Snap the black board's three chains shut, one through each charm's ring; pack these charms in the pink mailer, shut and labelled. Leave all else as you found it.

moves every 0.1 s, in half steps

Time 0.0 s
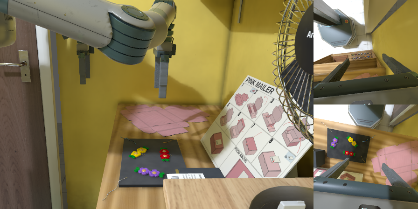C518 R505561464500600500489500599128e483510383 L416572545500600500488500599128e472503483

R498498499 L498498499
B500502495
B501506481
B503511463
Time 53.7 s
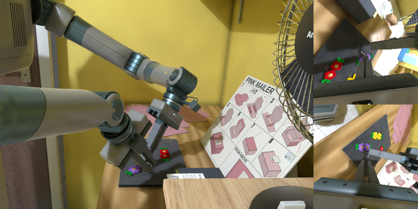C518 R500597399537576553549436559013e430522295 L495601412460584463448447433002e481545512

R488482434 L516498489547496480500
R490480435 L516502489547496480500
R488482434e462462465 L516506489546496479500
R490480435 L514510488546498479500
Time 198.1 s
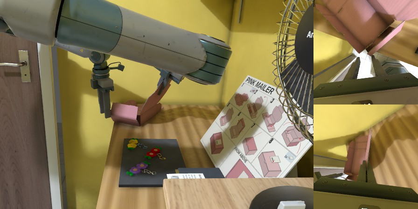C518 R505575513475580555582547468002e527522391 L449601508505599513555508417044e364508502

L539498501
L538500500503498499500
L531498507507498497500
L524498515513500494500
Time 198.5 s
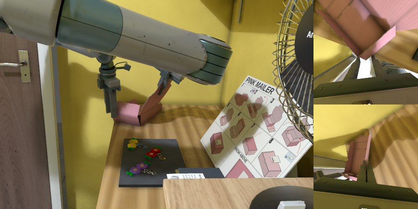C518 R505575513476580555582547467002e527522391 L455601508505599513555509417044e370508499

R494504499501496498500 L514496523522500490500
L507490519538500483500
L501484510552500480500
L499482502562500475500
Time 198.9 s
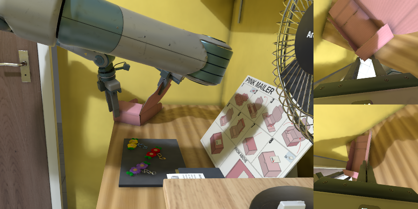C518 R505574514475579555582548468002e528522391 L457600511512594532557520420044e370506499

L498482499564504476500
L501482498559516487500e527492486
L506482501552530503500e537484481
L510482503542550528500e540464480
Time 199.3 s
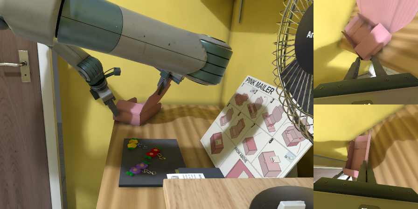C518 R505574513475580555582548468002e527522391 L457597511523576560553542426044e373504498

L512484507532564548500e544448478
L512486507522572560500
L514490508512574566500e527450486
Re497504505 L516498505494570564500e510468495
